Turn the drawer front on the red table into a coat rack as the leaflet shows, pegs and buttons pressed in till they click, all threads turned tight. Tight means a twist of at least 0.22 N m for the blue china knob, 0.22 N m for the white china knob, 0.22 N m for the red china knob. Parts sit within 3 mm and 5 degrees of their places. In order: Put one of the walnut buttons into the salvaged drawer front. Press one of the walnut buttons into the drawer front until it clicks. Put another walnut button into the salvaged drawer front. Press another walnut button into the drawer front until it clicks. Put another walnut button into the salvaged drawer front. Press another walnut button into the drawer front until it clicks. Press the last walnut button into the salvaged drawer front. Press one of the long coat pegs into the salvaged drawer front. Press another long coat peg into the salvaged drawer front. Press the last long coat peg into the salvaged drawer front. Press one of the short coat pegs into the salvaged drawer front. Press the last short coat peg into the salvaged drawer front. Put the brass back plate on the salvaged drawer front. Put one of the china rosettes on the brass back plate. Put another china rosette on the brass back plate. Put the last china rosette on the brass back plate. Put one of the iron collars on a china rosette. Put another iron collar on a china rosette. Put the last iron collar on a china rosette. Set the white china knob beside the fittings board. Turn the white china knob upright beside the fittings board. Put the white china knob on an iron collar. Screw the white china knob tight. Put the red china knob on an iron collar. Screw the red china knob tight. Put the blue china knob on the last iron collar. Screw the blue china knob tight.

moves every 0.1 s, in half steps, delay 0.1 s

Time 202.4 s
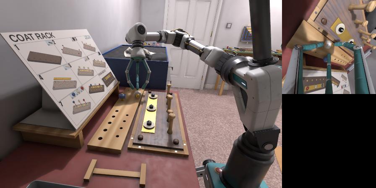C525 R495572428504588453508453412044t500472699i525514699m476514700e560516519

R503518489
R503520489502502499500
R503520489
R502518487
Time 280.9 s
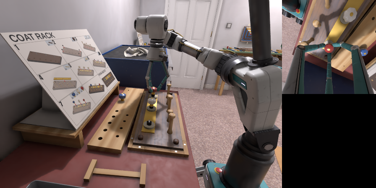C525 R515571423500600500405500530029t500480699i519510699m483512700e543517505

R501498497500634500500t500511497
R502496499500634500500i482493494e514478503
R502496499500634500500
R502498499500634500500
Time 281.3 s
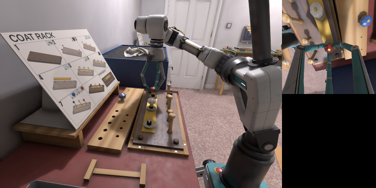C525 R515571423500600500458500591029t500479699i519510699m482511700e546512505

R502498499500634500500t500513496i481493493m516487493e515474502
R502496499500634500500t500512497i482494495m515487494
R503496498502634499500m515488494
R503496498500634500500i483494495
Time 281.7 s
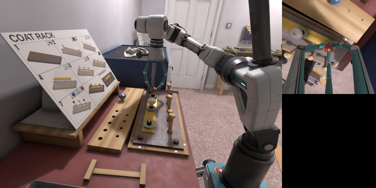C525 R515571423500600500538500592029t500479699i518510699m482510700e548507505

R502498496500634500500t500512496e516474500
R503498498500634500500t500514496i481493493m518487493
R502498496502634499500t500512496i483494494m515488494
R503496498502634499500e513474494
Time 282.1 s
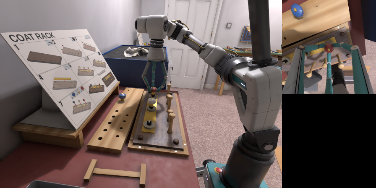C525 R515571423500600500590500544029t500479699i518510699m482510700e550503504

R502496496500634500500t500513496i482494494m517488493
R502496496501634502500t500512497i483495495m516488494e517468494
R501498497500634500500
R501498497500634500500
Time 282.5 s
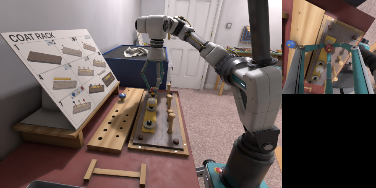C525 R515571423500600500589500455029t500479699i518510699m482510700e553496503

R501498497500634500500
R502496499500634500500e508490498
R501496497500626500500
R502498499500588500500
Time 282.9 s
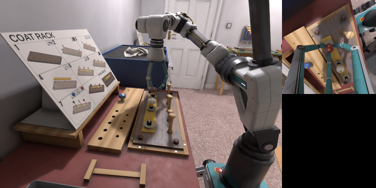C525 R515571423500600500528500404029t500479699i518510699m482510700e555493502

R502496499500544500500
hold
hold
hold
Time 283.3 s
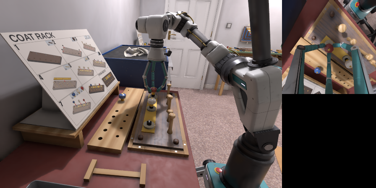C525 R515571423500600500509500400029t500479699i518511699m481510700e556492502

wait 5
Rt500506498i491497497m508494497
R499496498500496500500t500499500i500500501m500500501
Ri501500500m499500500
R501498497500488500500t500498500i501501500m499500500
R502498499501450502500t500498500i501501499m498501499
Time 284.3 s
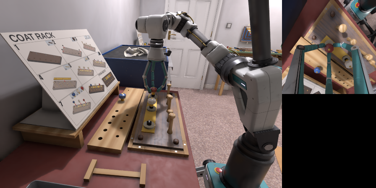C525 R515571423500600499511499401033t500478699i520512700m480511700e556492502

R502498499501408502500t500497500i501501500m498502500
R502498499500380500500t500497500i503501500m497502500e483534510
R501498497500370500500i503501500m497502500
R502498496500368500500
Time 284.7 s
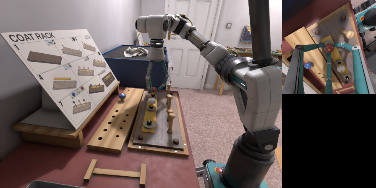C525 R515571423500600500553500415038t500475699i521513700m478513700e554496503

R502498496501366502500
R502498499501366502500t500499501e485536509
R503498498501366502500
R503498498500368500500t500499500e488530507
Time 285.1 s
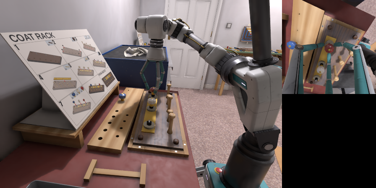C525 R515571423500600500600500492042t500473700i524514700m476514700e550503504

R502498496502368499500
R499498498500368500500
R501496497500366500500e489528504
R502498499500366500500
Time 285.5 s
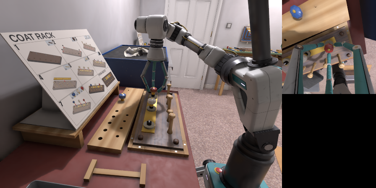C525 R515571423500600500574500567042t500473699i524514700m476514700e547508505

R503498498500366500500
R502498496500366500500
R501498497500368500500e489532504
R501498497500368500500
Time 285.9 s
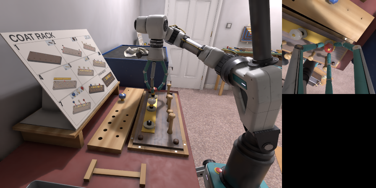C525 R515571423501600500501500600042t500472699i524514700m476514700e545513505

R502498499500368500500e493524504
R502498499500366500500
R502498496500366500500
R502498496500366500500e492526502
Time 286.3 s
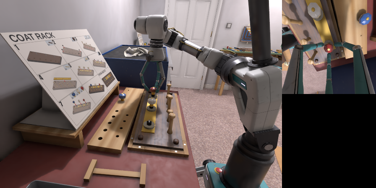C525 R515571423500600500428500569042t500472699i524514700m476514700e543517504

R501498497500366500500
R502496499500366500500e500510504
R502498499500374500500t500502500i497498500m503498500e503504505
R501498497500416500500t500504500i495497500m505497500
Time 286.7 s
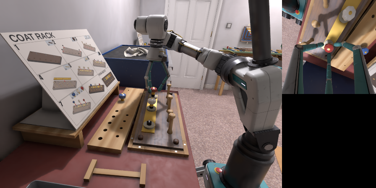C525 R515571423500600500400500494042t500473699i524514700m476514700e542519504

Rt500504500
R502498496500492500500t500504500i495497500m505497500
R503498498500510500500t500504500i499499499m505497499
R503498498500550500500t500499500m505497499e509492507
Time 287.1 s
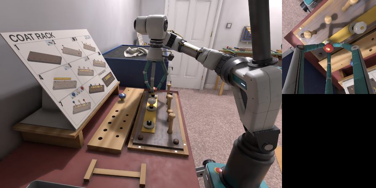C525 R515571423500600500405500468032t500477699i519512700m481511700e542519504

R502498499500592500500t500505498i491494497m508495497
R502498499500620500500t500511497i483490495m514490495
R503496498500630500500t500513496i481490494m515489494e513482506
R503496498500634500500i482491494m515489494
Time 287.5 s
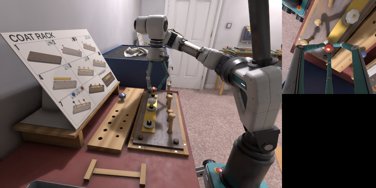C525 R515571423500600500402500522030t500478699i519510699m483511699e544516505

R502496496500634500500m514489494e515472502
R501496497500634500500
R501496497500634500500m514488494
R501496497500634500500e512478500
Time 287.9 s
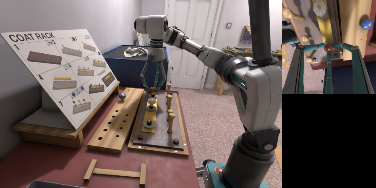C525 R515571423500600500441500581029t500478699i518511699m483511699e546512505

R501496497500634500500
R502496496501634502500
R501496497500634500500t500513496i484489494m518489493e515474502
R501496497500634500500t500512497i485490495m517490494
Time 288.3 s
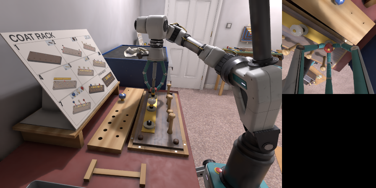C525 R515571423500600500530500596029t500478699i517511699m482510699e548506505

R501496497500634500500t500514496i483488494m519488493
R501498497500634500500t500516496i481487493m521486492e514476496
R501496497500634500500t500517495i478485491m523485490
R501496497500634500500
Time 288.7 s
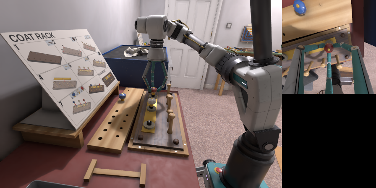C525 R515571423500600500590500543029t500479699i518511699m482511699e551501504

R502496499500634500500e520470498
R502496499500634500500
R500496500503634501500
R500496500502634499500
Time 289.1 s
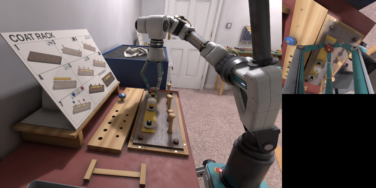C525 R515571423500600499593500463029t500479699i518511699m483511699e554495503

R500496500500636500500e508490498
R500496500500636500500
R502496499500626500500e501502502
R502496499500588500500e496512505
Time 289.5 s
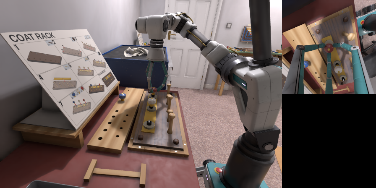C525 R515571423500600499535499406029t500479699i518511699m483511699e556492502

Ri477486491m522484491
R503496501500514500500t500514496i481488493m518486493
Rt500512497i483489494m516487494
Rt500514496i481487493m518486492
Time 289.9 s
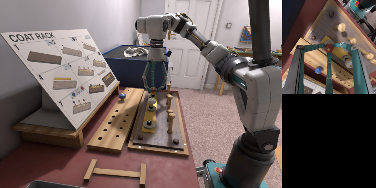C525 R515571423500600499507499400029t500479699i518511699m483511699e555494502

Rt500511497i485490495m515489494
R502496499503498501500t500504499i495497498m505496498
R502496499503496501500t500499500i501500500m499500500
R502496499500494500500t500498500i501500500m499500500
R502498499500486500500t500498500i501500500m499501500
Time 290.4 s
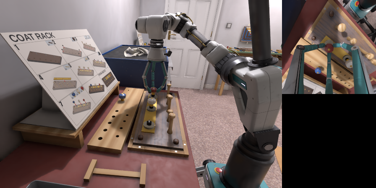C525 R515571423500600500508500400032t500477699i519512700m481512700e555493502

R502498499500450500500t500498500i502501500m498501500
R502498499500408500500t500497500i503501500m497501500
R501498497500378500500t500499500e485532509
R502498499500368500500t500499501i502501500m498501500
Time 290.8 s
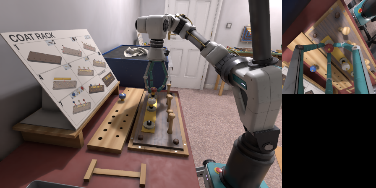C525 R515571423500600500543500410038t500474699i522513700m478513700e553497503

R502498496501366502500
R502498496501366502500t500499501
R502498496500366500500t500499500m499500500e485534509
R502498499500366500500
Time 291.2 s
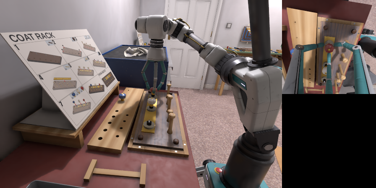C525 R515571423500600500595500470041t500473700i523514700m477514700e550503504

R502498499500366500500
R502498499500366500500e487532506
R501498497501366502500
R502496496501366502500
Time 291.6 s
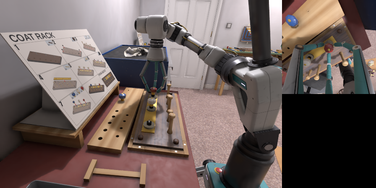C525 R515571423501600500587500550042t500473700i523514700m476513700e548508505

R502498496500366500500e488530503
R501498497500366500500
R502498499500366500500
R503498498500366500500e490530503
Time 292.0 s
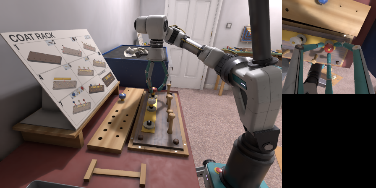C525 R515571423500600500532500595042t500473700i523514700m476513700e546511505

R502498499500366500500
R501498497500366500500
R501498497500366500500e489530502
R501498497500366500500
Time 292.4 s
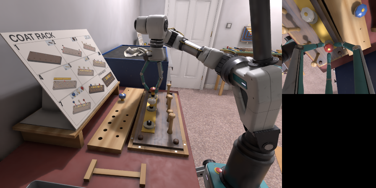C525 R515571423500600500443500582042t500473700i523514700m476513700e543518504

R501498497500366500500e492526502
R503496498500364500500e499510503
R503498498500366500500e505498504
R503498498500374500500t500503500i497497500m503498500
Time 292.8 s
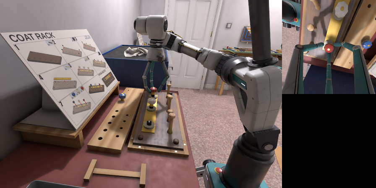C525 R515571423500600500401500513042t500473700i523514700m476513700e542519504

R501498497500414500500t500505500i495496500m505497500
R501498497t500505500m505497500
R501496497500492500500t500505500i495497500m505497500
R503496498501510502500t500501500i499500500m505497500
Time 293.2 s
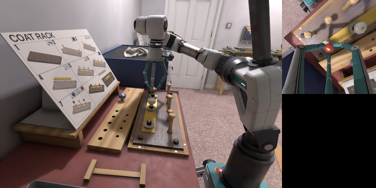C525 R515571423501600500406500466032t500477700i520511700m481511700e542520504

R502498499501550502500t500504499i494496498m506497498e509492507
R502498499500592500500t500511496i485491494m514492494
R502498496500622500500t500514495i481490493m516490493e513478506
R502498496500630500500i481491493
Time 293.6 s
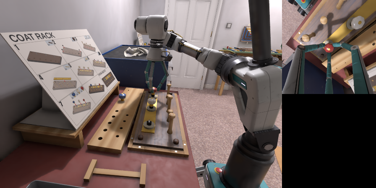C525 R515571423500600500400500501029t500479699i519510700m483511699e543518504

R501496497500632500500m514489495
R502496499500634500500i482492494e515478505
R502496499500634500500m515489494
R501496497500634500500
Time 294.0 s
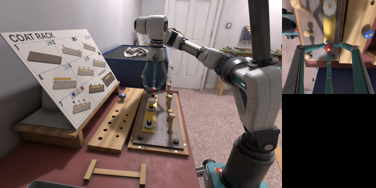C525 R515571423500600500432500573029t500479699i518510699m483510699e545513505

R501496497500634500500e514478503
R501496497500634500500
R502496499501634502500i482491494m517489494
R502496499501634502500i483491494m516490494e513478502
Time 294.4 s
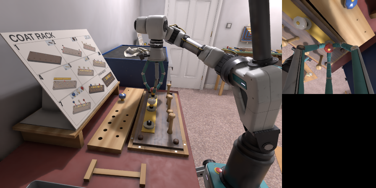C525 R515571423501600500497500600029t500479699i518510699m482510699e547510505

R502496499500634500500t500512497
R501496497500634500500t500514497i483491494m517490494e517472501
R502496499500634500500t500515496i480489493m520488493
R502496499500634500500t500513496i483491494m517489493
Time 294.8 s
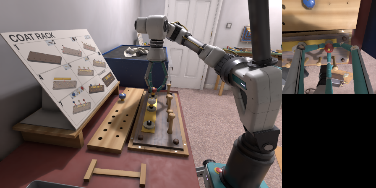C525 R515571423500600500579500562029t500479699i518511699m482510700e550503504

R502498499500634500500t500515495i480489492m520487492e516472495
R502498499500634500500t500512496i484491494m516489494
R502496499502634499500t500513496i482489493m519488493
R502498499502634499500t500515495i479488492m521487491e514472492
